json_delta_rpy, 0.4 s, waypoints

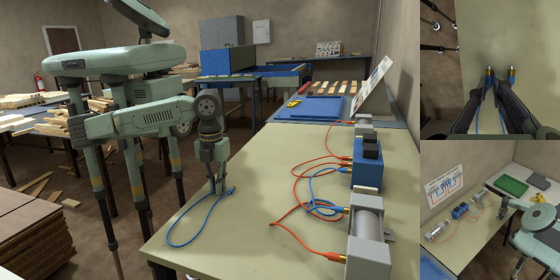R 515 -232 869, 0 3 -100, 100 -1 0, 12. Base. Camera 838 -840 1255, -45 83 -33, 89 45 -9

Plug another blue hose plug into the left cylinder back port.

{"arm": {"position": {"x": 39.6, "y": 73.6, "z": 61.1}, "rotation": {"roll": 6.4, "pitch": 2.8, "yaw": -17.7}, "grip": 0.00}, "base": {"forward": 0.2, "left": -0.1, "turn_left": 0.0}}
